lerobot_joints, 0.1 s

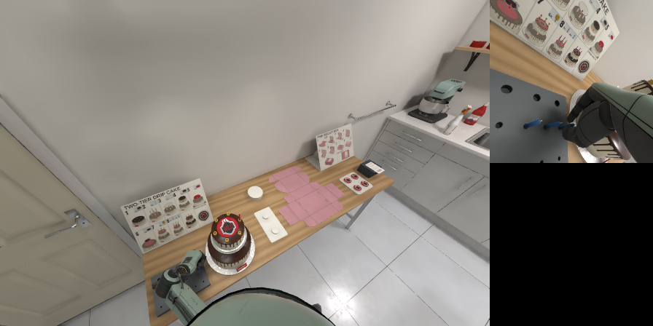R joints -66 -2 87 -39 -76 56, 354 311 840, 5 -26 -97, 98 20 0, 2, tips 20 41 149, 21 73 150, 8 52 89, -13 49 80. Torso joints 829. Base. Head 13 42. Camera 112 19 1816, 72 17 -67, 22 -97 0
{"j1.pos": -66.0, "j2.pos": -2.2, "j3.pos": 87.0, "j4.pos": -39.0, "j5.pos": -75.7, "j6.pos": 56.4, "grip.pos": 2, "thumb_x.pos": 19.6, "thumb_y.pos": 40.9, "thumb_z.pos": 148.7, "index_x.pos": 21.1, "index_y.pos": 72.5, "index_z.pos": 150.0, "middle_x.pos": 8.2, "middle_y.pos": 52.3, "middle_z.pos": 89.5, "ring_x.pos": -13.3, "ring_y.pos": 48.5, "ring_z.pos": 79.6, "t1.pos": 828.8, "forward.pos": 0.0, "left.pos": 0.0, "turn_left.pos": 0.0, "pan.pos": 12.9, "tilt.pos": 42.0}

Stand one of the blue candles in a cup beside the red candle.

{"j1.pos": -66.1, "j2.pos": -2.3, "j3.pos": 86.8, "j4.pos": -39.1, "j5.pos": -75.4, "j6.pos": 56.7, "grip.pos": 0, "thumb_x.pos": 19.6, "thumb_y.pos": 44.9, "thumb_z.pos": 148.8, "index_x.pos": 22.1, "index_y.pos": 68.5, "index_z.pos": 150.0, "middle_x.pos": 8.2, "middle_y.pos": 52.3, "middle_z.pos": 89.6, "ring_x.pos": -13.3, "ring_y.pos": 48.5, "ring_z.pos": 79.8, "t1.pos": 828.8, "forward.pos": -0.1, "left.pos": 0.0, "turn_left.pos": 0.0, "pan.pos": 12.8, "tilt.pos": 42.1}
